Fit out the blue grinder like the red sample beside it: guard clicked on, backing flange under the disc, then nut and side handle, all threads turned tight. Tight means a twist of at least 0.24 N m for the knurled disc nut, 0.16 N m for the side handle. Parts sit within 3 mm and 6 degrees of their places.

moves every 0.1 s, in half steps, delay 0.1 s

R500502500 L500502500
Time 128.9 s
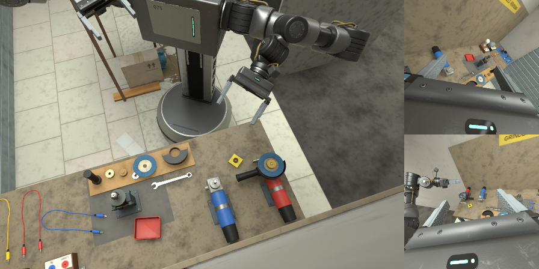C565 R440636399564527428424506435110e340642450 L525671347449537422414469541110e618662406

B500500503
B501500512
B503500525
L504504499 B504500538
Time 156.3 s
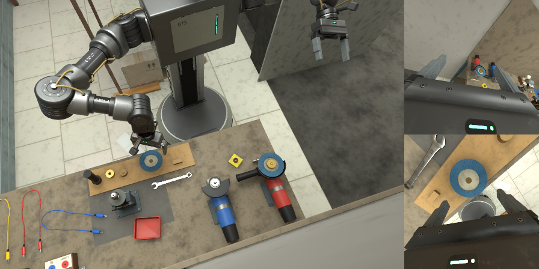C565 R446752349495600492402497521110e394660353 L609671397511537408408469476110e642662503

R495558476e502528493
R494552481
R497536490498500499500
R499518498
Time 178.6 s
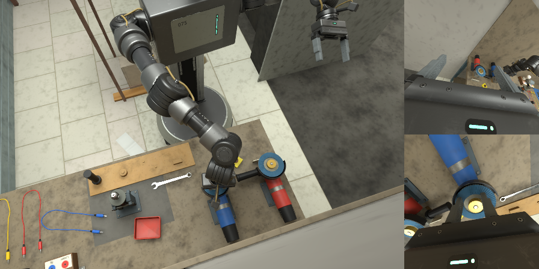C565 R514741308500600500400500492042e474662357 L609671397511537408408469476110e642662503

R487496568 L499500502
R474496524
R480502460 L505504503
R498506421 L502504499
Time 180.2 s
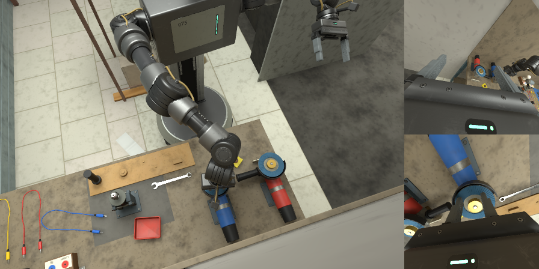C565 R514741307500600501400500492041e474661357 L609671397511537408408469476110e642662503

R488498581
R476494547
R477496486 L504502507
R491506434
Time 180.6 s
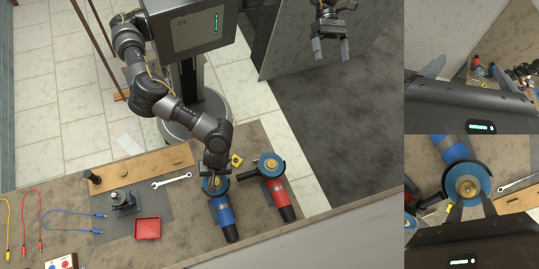C565 R510740318500600500400500492041e462656353 L609671398511537408408469476110e642662503

R497506420 L501504496
R492504444
L494502493
R493502496
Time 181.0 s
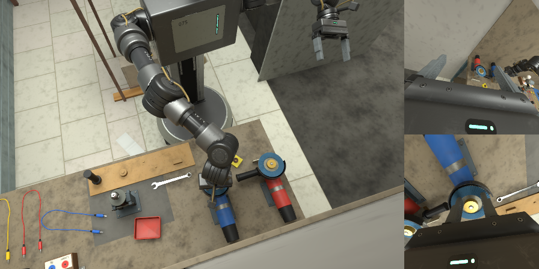C565 R510741307500600501400500492041e471661356 L610672397511537408408469476110e642662503

hold
R502500501 L503502503
R518500503
R534502509
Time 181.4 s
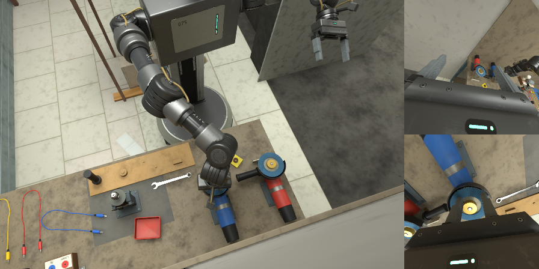C565 R510741306500600500400500492041e471662356 L609671397511537408408469476110e642662503

R527504536
R510504568
R492500579
R482496559 L498498509
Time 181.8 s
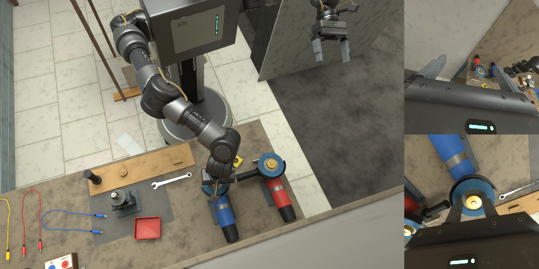C565 R513741313499600499400499492042e470660355 L609672396511537408408469476110e642662503

R476496505
R485504442e534510511
R504506420e580520531 L500506492
R521504437
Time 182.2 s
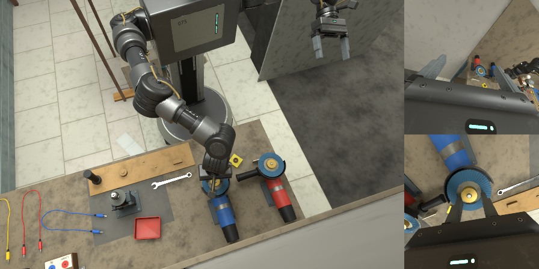C565 R511741312500600501400501491042e465659353 L609671399512537408408469476110e642662504

R520502484 L496502493
R502504529
R485500540
R490500530 L497500505
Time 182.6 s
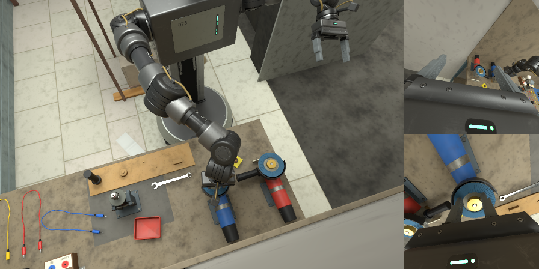C565 R513741310500600500400500492041e472661356 L609671397511537408408469476110e642662502

hold
hold
R502502499500500500492
L500502500
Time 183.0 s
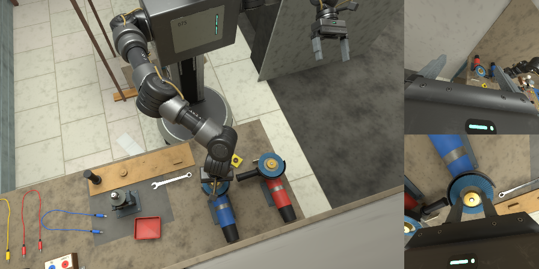C565 R512741312500600500400500492041e467659355 L609671397511537408408469476110e642662503

hold
hold
R500502500500500500492
hold
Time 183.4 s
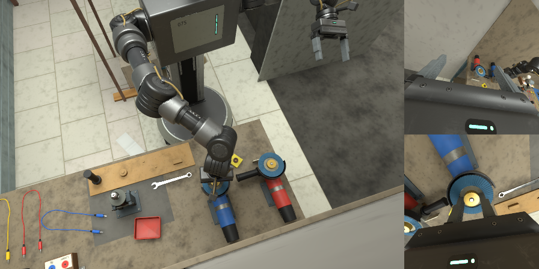C565 R512741312500600500400500492036e467659354 L609671397511537408408469476110e642662503

R500502500500502500500
R500502500500512500500
R500502500500526500500
R500502500500538500500
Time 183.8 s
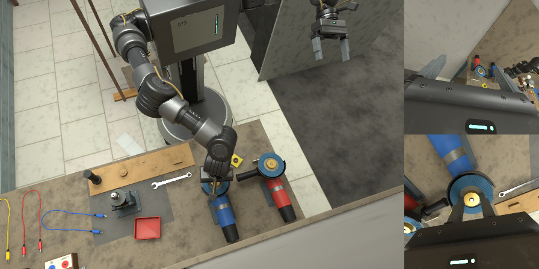C565 R512741312500600500400500496036e467659354 L609671397511537408408469476110e642662503

R500502500500542500500
R500502500500538500500e502496501
R500502500500534500500
R501502502500522500500
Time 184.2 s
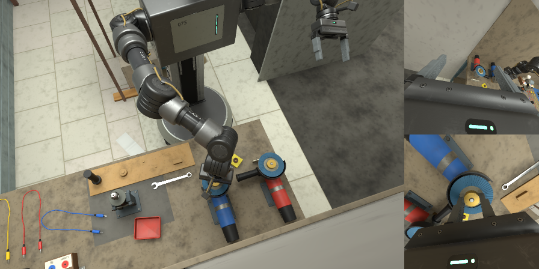C565 R512741312500600500402500522035e467660354 L609671397511537408408469476110e642662503

hold
hold
R500502500500504500516
hold
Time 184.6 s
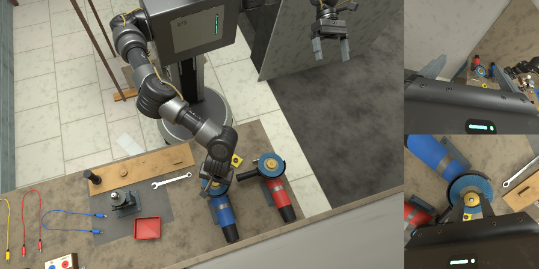C565 R512741312500600500404500527035e467660354 L609671397511537408408469476110e642662503

hold
hold
R500500500
R498488501
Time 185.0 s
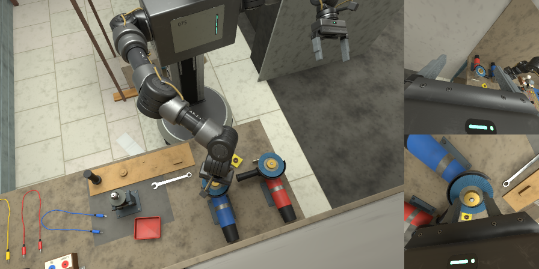C565 R512741312500600500404500528051e467660354 L609671397511537408408469476110e642662503

R496476501
R481472506496496499500
R462476511491492498500e427450486
R432480518484486496500
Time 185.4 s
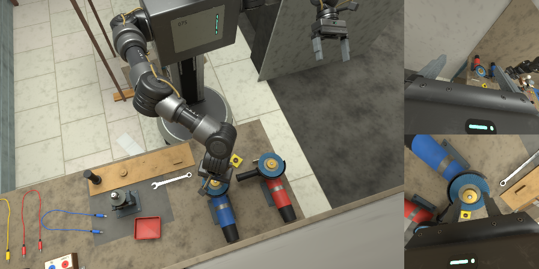C565 R510736313500600498404501527051e465657354 L609671397511537408408469476110e642662503

R409484525480482495500
R392482530476480495500
R385482534473478493500
R380484533471476494500
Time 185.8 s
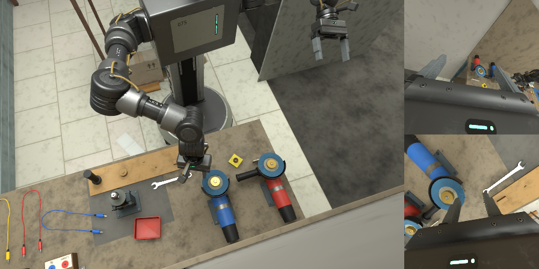C565 R491733318504598483401507514051e438648350 L609671397511537408408469476110e642662503

R378488532472474496500
R377492528472476496500
R376494524474476495500
R375496520474476495500
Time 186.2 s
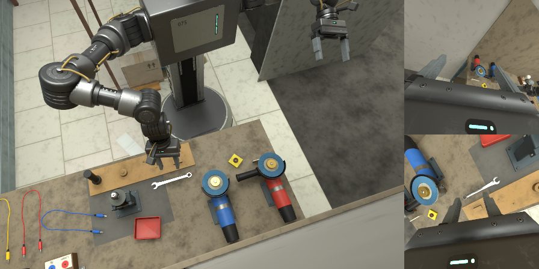C565 R467729323513592464401512495051e405646354 L609671397511537408408469476110e642662503

R373498516472476496500
R373500514471476494500
R375498514471476494500
R375498514471478494500
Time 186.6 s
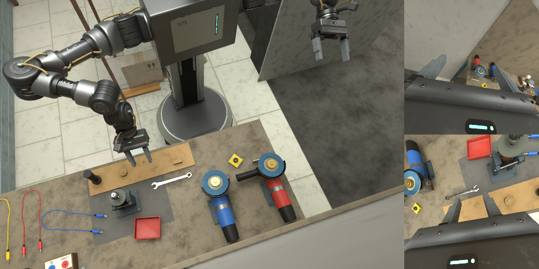C565 R442728327524583450404513476051e370657368 L609671397511537408408469476110e642662503

R373498516470476496500
R373500514470476496500
R374506512469476494500e430654689
R376518505471476494500e467646670
